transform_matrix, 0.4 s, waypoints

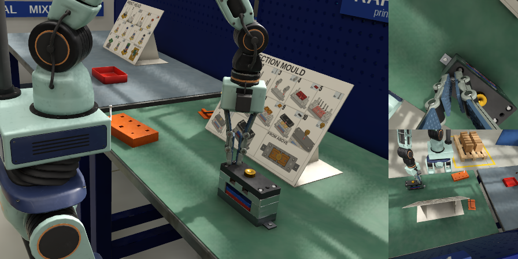R 364 -217 108, -1 0 -100, 81 -59 -1, 9. Base. Camera -236 -913 548, 52 76 -39, 84 -54 8
matrix: 0.591 0.806 -0.010 0.364 0.806 -0.591 -0.002 -0.217 -0.007 -0.007 -1.000 0.108; gripper: 0.009
base: 0.000 0.000 0.000

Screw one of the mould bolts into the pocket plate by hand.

matrix: 0.997 0.071 -0.006 0.364 0.071 -0.997 0.007 -0.218 -0.006 -0.007 -1.000 0.107; gripper: 0.008
